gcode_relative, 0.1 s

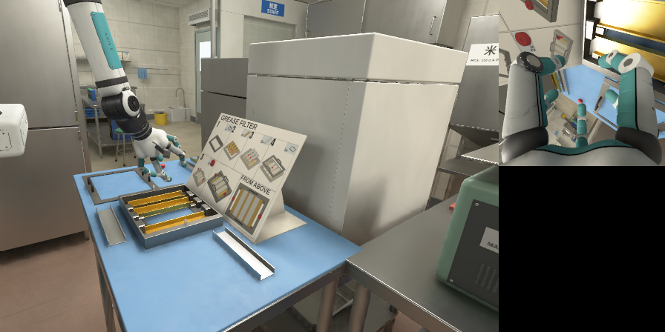R 511 -22 117, 55 27 -79, -63 76 -18, 90, tips 0 -53 147, 51 -16 147, 31 43 147, -31 43 147, -50 -16 147. Base. Camera 220 -859 408, 56 77 -32, 82 -58 4

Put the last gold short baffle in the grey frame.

G91 G1 X8.1 Y25.1 Z8.5 A-1.1 B-2.5 C8.2 S90.2
